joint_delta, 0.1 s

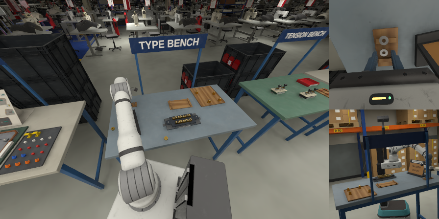R joints 58 68 50 0 62 96, 449 -615 31, 0 0 -100, -45 89 0, 34. Torso joints 594. Base. Head -77 46. Camera -58 72 747, 16 -68 -72, -97 -23 0

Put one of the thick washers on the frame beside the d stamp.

R500506500500493500500 B500500500
